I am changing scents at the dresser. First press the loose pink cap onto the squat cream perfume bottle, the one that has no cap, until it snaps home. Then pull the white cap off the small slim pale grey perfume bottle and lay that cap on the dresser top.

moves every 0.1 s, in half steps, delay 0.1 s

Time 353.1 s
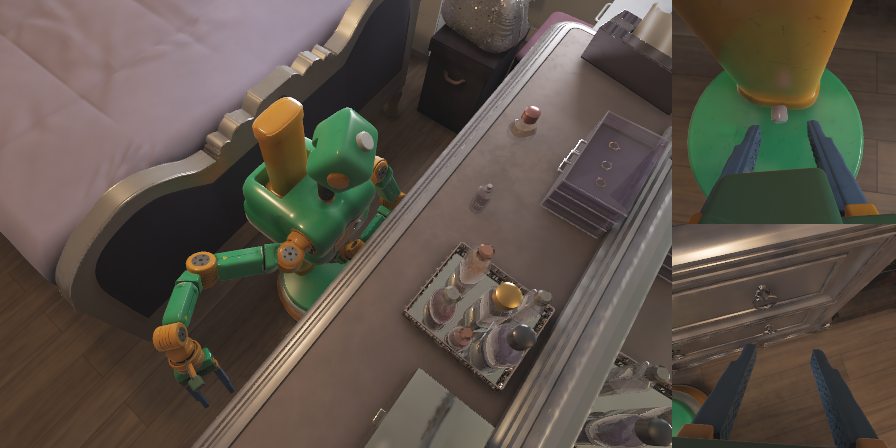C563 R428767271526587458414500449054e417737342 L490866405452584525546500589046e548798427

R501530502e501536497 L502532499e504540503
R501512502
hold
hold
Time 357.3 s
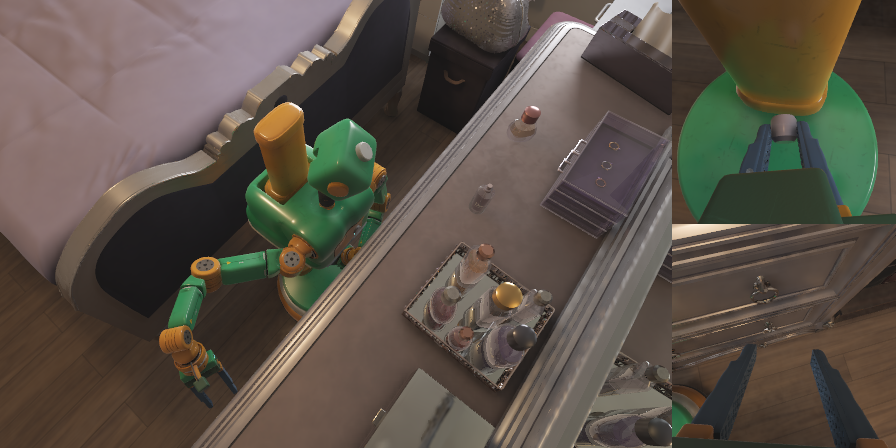C563 R428773271526587458414500449054e417744342 L489874405445579528544500590024e537808433

R501492502e500494500 L500492500e498492501
R503484501e500486500 L501486502e498484501
R502478499e500478500 L501480502e498478501
R500472500e500472500 L500474500e497472499
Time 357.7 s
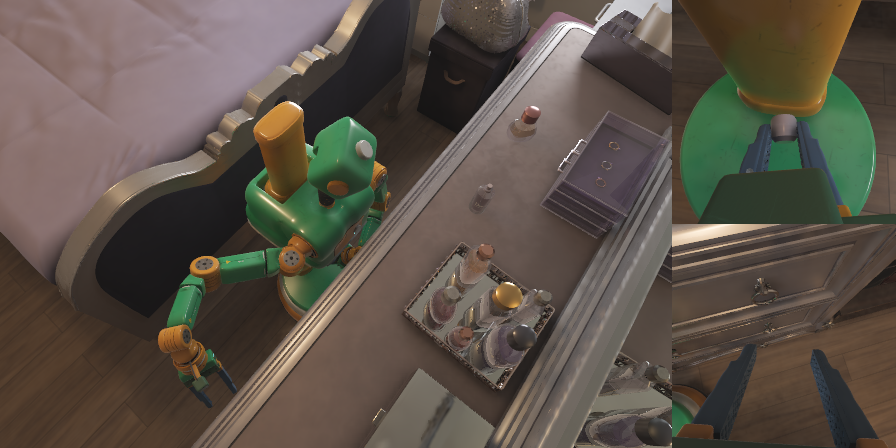C563 R429771271526587457414500449054e417742342 L489871405445579527544500590024e537807433

R501466502e500466500 L500466500e499464498
R501460502e500462500 L500460500e500458500
R501454502e500456500 L501456502e500458500
R503448501e501454497 L501450502e501458502
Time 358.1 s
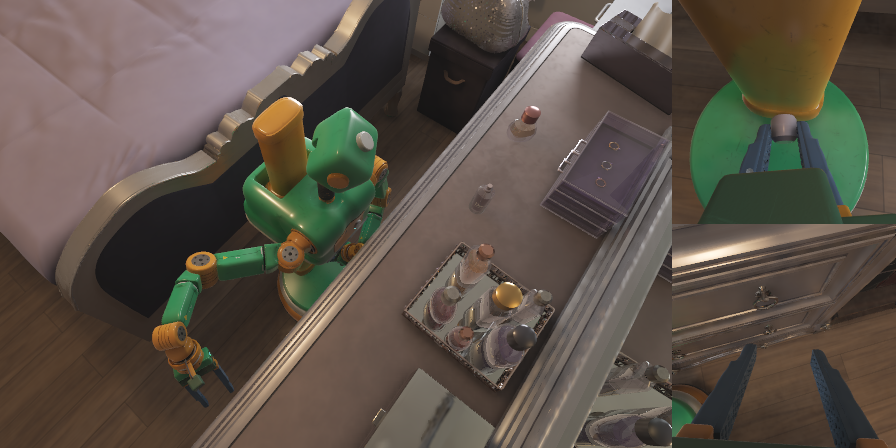C563 R428763271526587457414500449054e417735342 L489864405445579527544500590024e537800433

R503448501e503454496 L500450500e501458502
R502454499e501456497 L500454500e502458499
R500458500e500458500 L501458502e500458500
R501460502e500460500 L501460502e500458500
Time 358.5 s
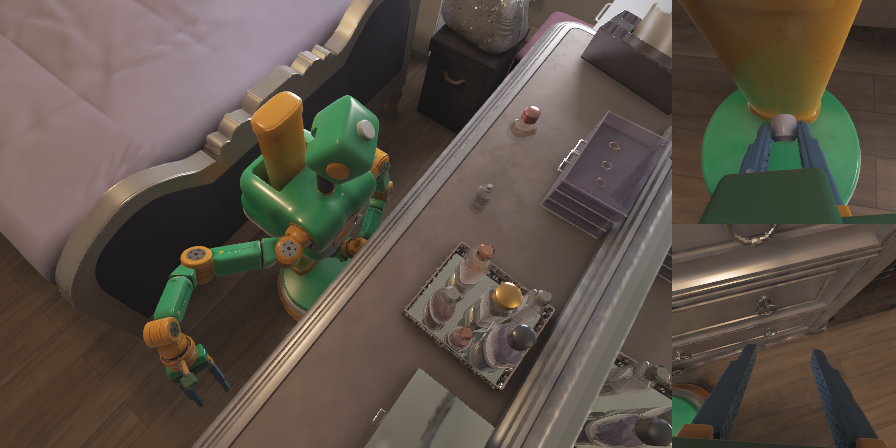C563 R428751271526587458414500449054e417723342 L489852405445579527544500590024e537788434

R501458502e500460500 L500460500e499458498
R503458501e500458500 L502460499e499458498
R503456501e500458500 L503458501e500458500
R501458502e500460500 L501460502e500458500
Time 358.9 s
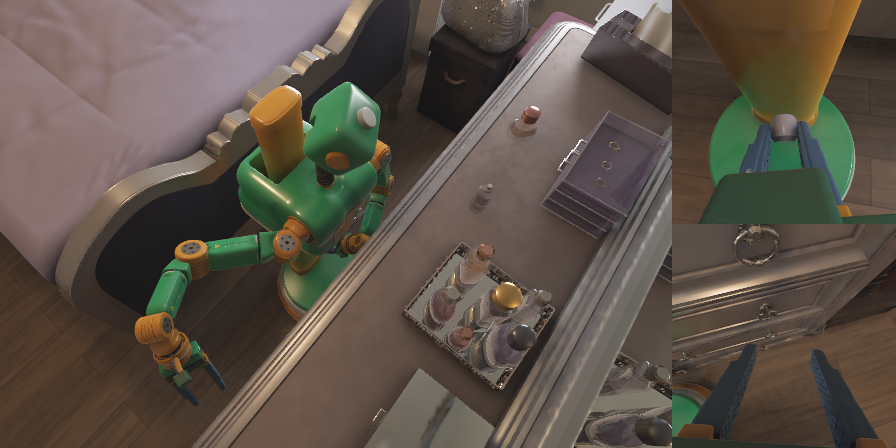C563 R429742271526587458414500449054e417714342 L489843405445579527544500590024e537779434

R500458500e500458500 L500458500e500458500
R500458500e500458500 L500458500e499458498
R503456501e500458500 L500456500e500458500
R503458501e500460500 L501458502e500458500
